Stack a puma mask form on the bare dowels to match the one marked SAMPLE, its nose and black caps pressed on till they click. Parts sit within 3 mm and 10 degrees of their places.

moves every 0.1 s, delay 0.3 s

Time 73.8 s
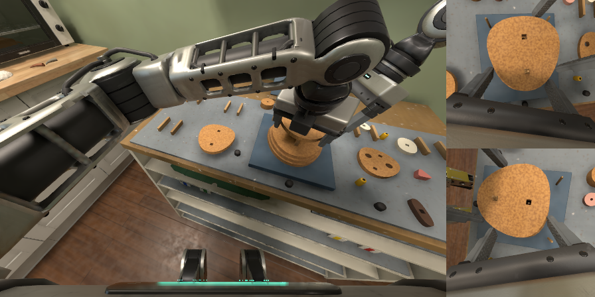C550 R559567326458591500501500600092e620526265 L541567316526590534580500440094e458536307 E500550

R495520496 L503520500
R495514496 L503513500
R495508497 L504506501
L504502501
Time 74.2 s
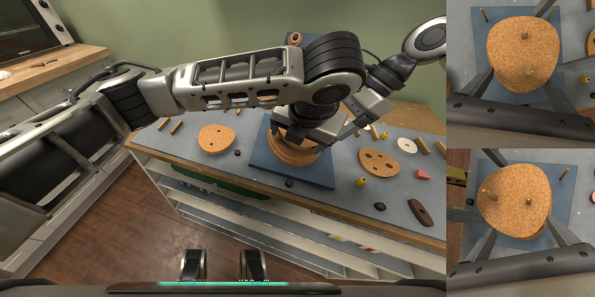C550 R559575326458591500501500600092e621528264 L541575316526590534580500440094e457541307 E500550

hold
R495501497
hold
R496501497499498501506 L503500500500502498505
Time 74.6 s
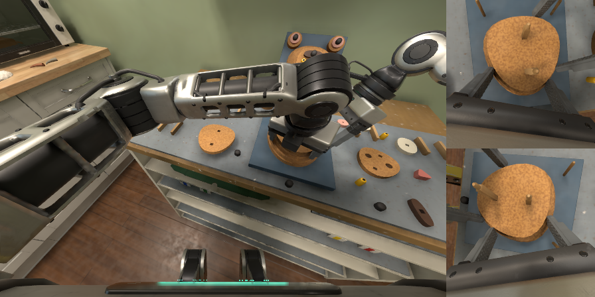C550 R559578326458591500501500600092e621529264 L541578316526590534580500440094e457542307 E500550

R500501499 L498500498
R505501502 L493499496
R506500503 L493495497
R503499501 L496490499500501500500
R501495500 L490486502500505501500
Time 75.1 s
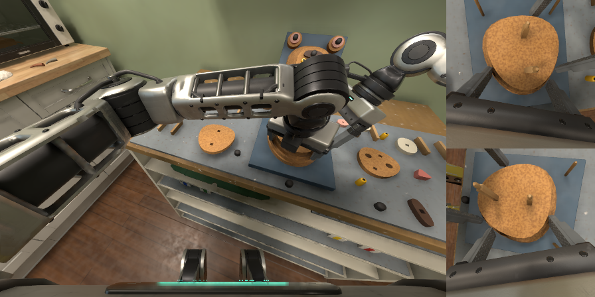C550 R560578326457590499499501600098e621529265 L540578315528590534579498439099e455542307 E500550

R499490500 L479486506498511502483
R490483500500502499500e497491505 L462492511497518503500e459497504
R480479500500504498483 L449499515496524505500e445501501
R465480500500508496500 L441503516496528506500e442502497
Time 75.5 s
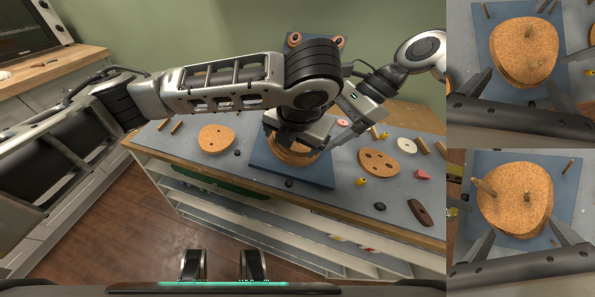C550 R561577326457590499499501600098e620529265 L537573315529590532576499435097e453541308 E500550

R452485500500511494500 L439505516497529506500
R444492499499513493500e477482534 L438504517498530507500
R441497499499514493500e470477538 L438504518498530508500
R441504499499514494500e463480540 L440505518499529507500
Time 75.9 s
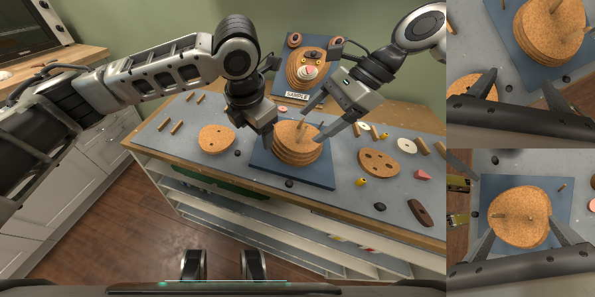C550 R546567326463593503510501599098e616522272 L511572322531594514543499410082e425540307 E500550

R441510499499514494500e456483540 L444506516499526507500
R444515498498514494500e453487537 L457507512500520506500
R450518498498512495500e452492532 L472509508501514504500
R464519499499509497500 L487508504
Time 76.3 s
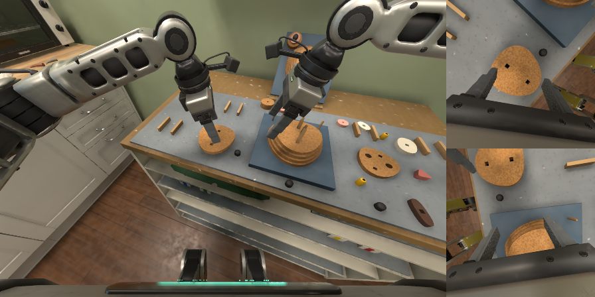C550 R521569326474596508530500595081e600514289 L485575330524597500502500400082e408541301 E500550

R477516500499506498500 L496505502
R490511500 L500503500500500500500
R497506500 L501501500
hold
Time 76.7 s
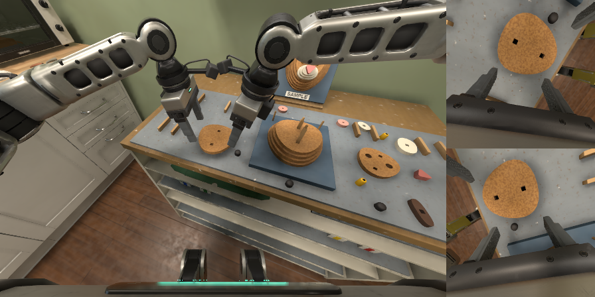C550 R504577325481598509543500590081e583513300 L477578332521598498489500401082e405542299 E500550

hold
hold
R500502500 L500501500
R500504500 L500503500
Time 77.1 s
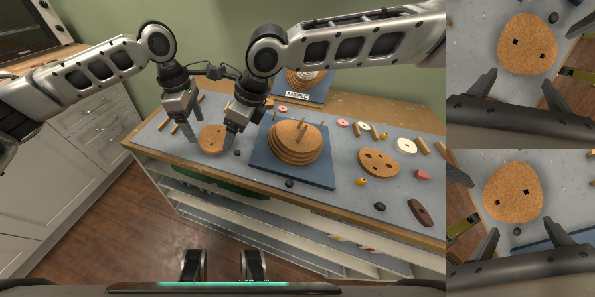C550 R503578325481598509544500590081e582513300 L478578332521598498489500401082e405542299 E500550

R500507500501501500500 L499507500
R500509500 L499510500500501500500
R500511499 L500512500
R499512500 L501512500
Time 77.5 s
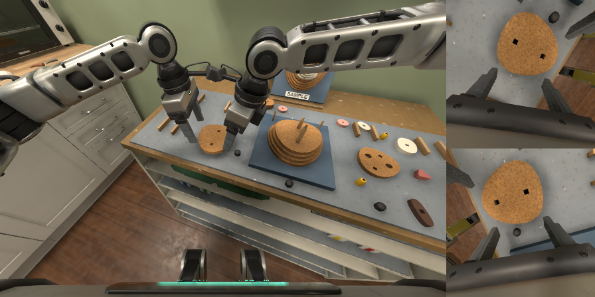C550 R503580325481598509544500590081e582514301 L478579332521598498489500401082e405542299 E500550

R497508501 L503508500
R495504502 L505503499
R495501502 L506501499
R495500502 L505501499
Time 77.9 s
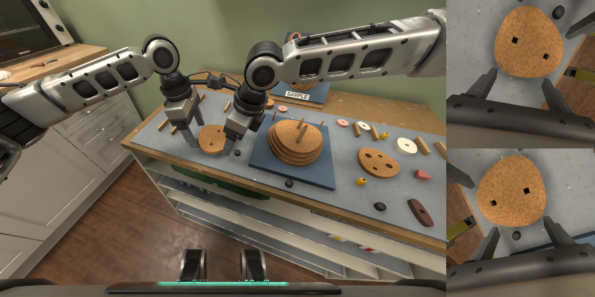C550 R503584325481598510544500590081e582516302 L478584332521598498488500401082e405545299 E500550

L506500499500500500500
R495499501
R495495501 L505496498
R496489501 L506490498
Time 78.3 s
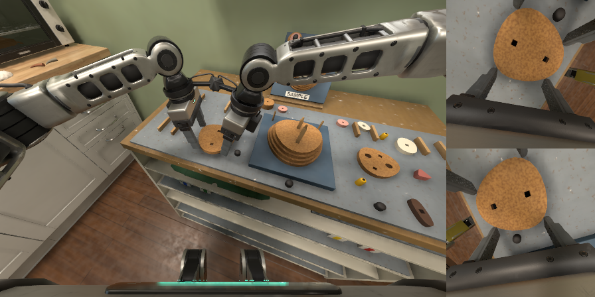C550 R502585325482598509545499590082e580516302 L479585332520598498489500401083e406545299 E500550

R500480501 L511481498
R508473500e511486491 L518474497
R519468498 L530469496
R529467497 L540468495
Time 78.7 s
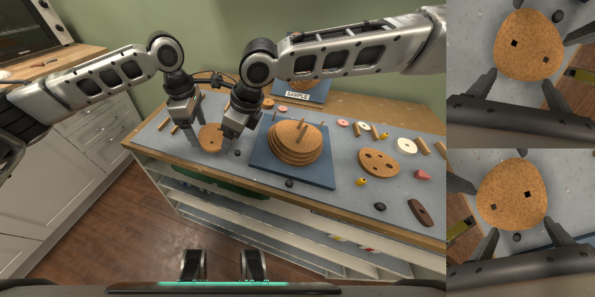C550 R503581325483598509545499589082e581515301 L480581332519598498489500401083e407543300 E500550

R537469497 L547469495
R541471497 L551471494
R543474496e535498470 L554475494
R545478496 L555478493
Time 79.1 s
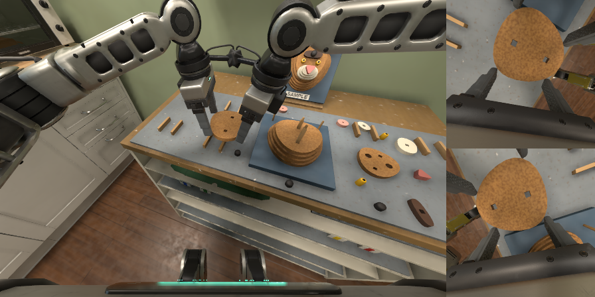C550 R514570325483598510545499589083e589510296 L491569331518598498489500401083e415538305 E500550

R546482496 L556482493
R546485496 L557486493
R545490496 L556491493
R542496496 L553497493
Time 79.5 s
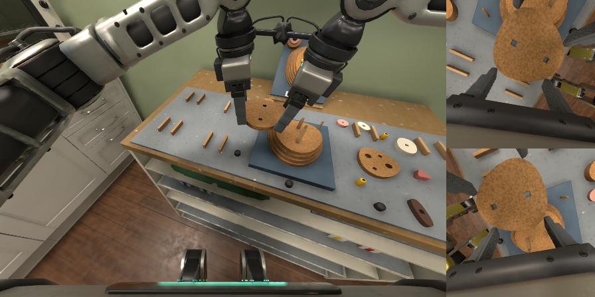C550 R534560323483598509545499589083e604510283 L511560329518598498489500401083e434530309 E500550

R531502497 L542502495
R518505498 L528505496
R505506499 L516505497500501497500
R498504500e501499497 L509504497
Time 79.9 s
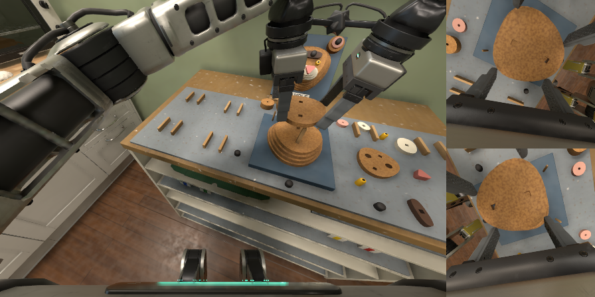C550 R556557321482598510545499589083e617517268 L533557328518598498489500401083e458526307 E500550

R496502500 Le499499500
R495500500
hold
L506500498
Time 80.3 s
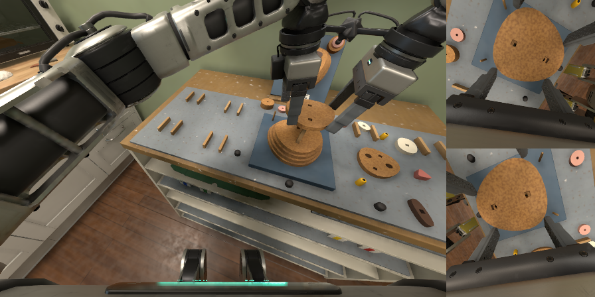C550 R559559321483598510545499589083e619518265 L536559327518598498489500401083e460526306 E500550

hold
R495500500 L505500497500501498500
R494501499
R494502499501499503500 L505502497501501498500
R495504499 L505504497
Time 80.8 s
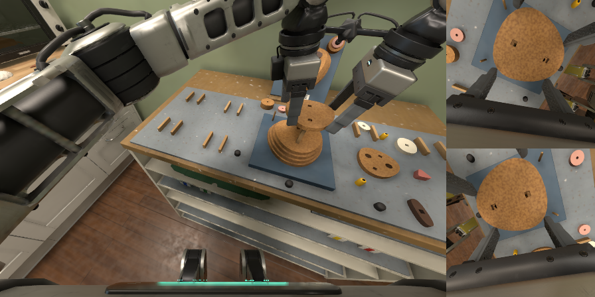C550 R559559321483598510545499589083e619518265 L536559327518598498489500401083e460525307 E500550

R495506500 L505506497500501499500
R495507500 L505507497
R495508500 L506507497
R495508500 L505507497
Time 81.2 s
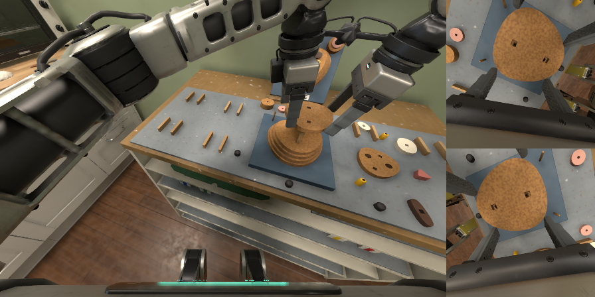C550 R559561321482598510546499589083e619519265 L536561327517598499489501401084e460526307 E500550

R495508500 L505507497
R495507500 L505508497
R495507500 L506508497
R495508500 L506509497
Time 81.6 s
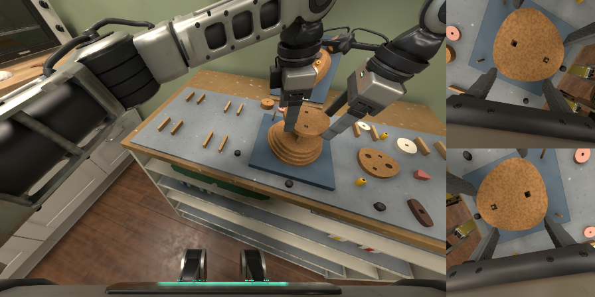C550 R559565320482598510546499589083e619520265 L536564327517599499489501401084e460528307 E500550

R495512500 L506511497
R495515501 L505514497
R495516500 L505516497
R495515500 L505516497
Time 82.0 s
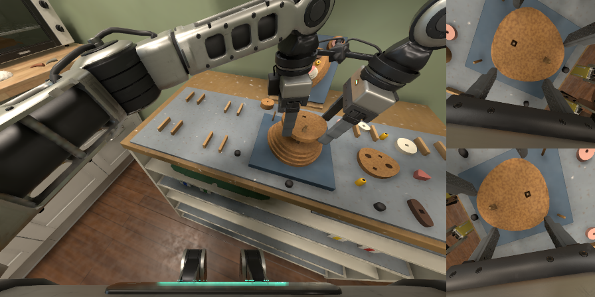C550 R559569320482598510546499589083e620521264 L536569327517599499489501401084e459531307 E500550

R495510500 L505510497
R495505501 L506505498
hold
hold
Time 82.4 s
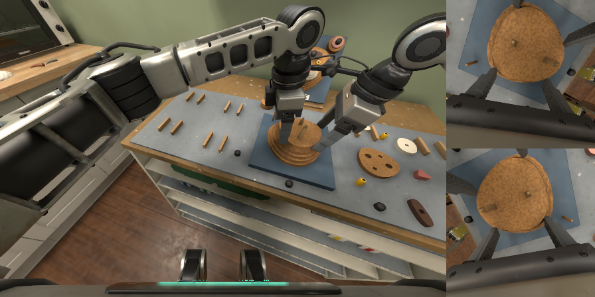C550 R559575320482598510546499589083e620523264 L536575327517599499489501401084e458534307 E500550

R501501499501499502505 L500501499500501497506
R506501497 L495500500
L494494501
R502500499 L498486501500500500500
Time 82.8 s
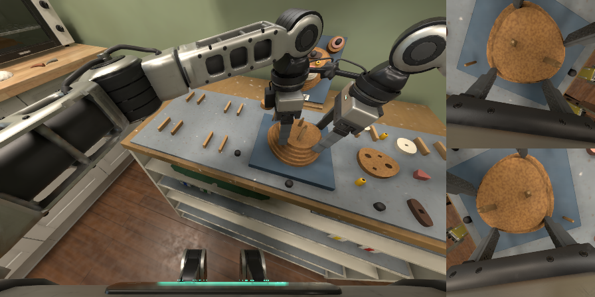C550 R559575320481598511545499589088e620524264 L536575327518598499488501401088e458535307 E500550

L500475501
L500467500
L500471500e502481498
L500482499
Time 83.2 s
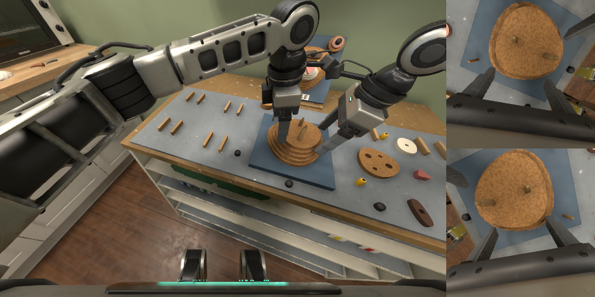C550 R560575320480597511545499589088e621524262 L534571327519598499488501401090e456534308 E500550

L500491500
hold
hold
hold
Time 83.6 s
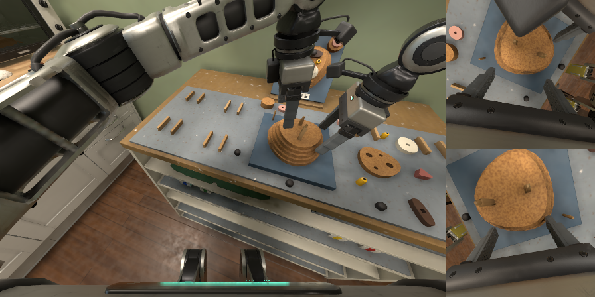C550 R560575320480597511545499589088e621524262 L534559327519598499488501401090e457526307 E500550

B500500496
B500500484
B500500467
R502500499 L502500499 B500500452
B500500441
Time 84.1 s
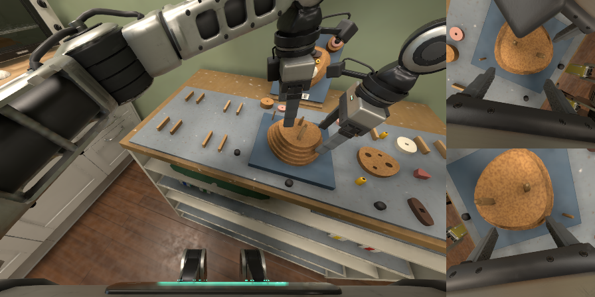C550 R560575320480597511545499589088e621524262 L534559327519598499488501401090e458526307 E500550

B500500434
B500500433
B500500438
B500500447
